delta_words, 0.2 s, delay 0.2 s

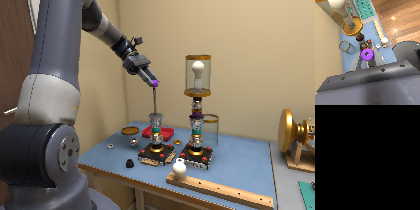R -21 135 747, 63 71 -32, -46 1 -89, 36. Base. Camera 458, -1 29 96, 100 4 0

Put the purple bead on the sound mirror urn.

R down 6 close 5 B500500500
